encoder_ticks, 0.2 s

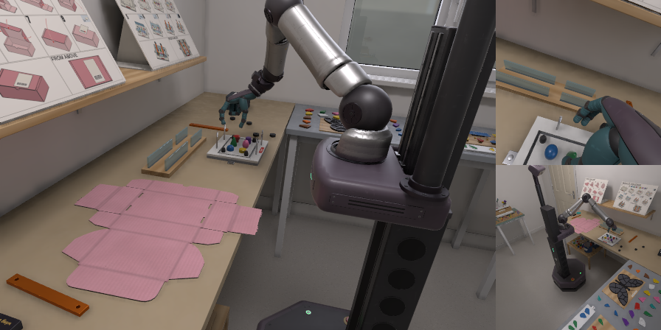R joints 36 55 -34 83 81 66 -89, 463 -386 895, 5 32 -95, 99 -15 0, 55, tips 15 13 125, 24 81 126, 6 85 125, -10 40 66, -21 39 60. Torso joints 681. Base. Camera 174 812 1294, 16 -89 -42, -97 -21 7
2461,2674,1658,2987,2965,2795,1031,55,15,13,125,24,81,126,6,85,125,-10,40,66,-21,39,60,681,0,0,2048

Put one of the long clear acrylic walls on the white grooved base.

2353,2629,1662,3059,2987,2696,1007,36,15,23,125,24,70,126,6,73,125,-10,40,66,-21,39,59,681,0,0,2048
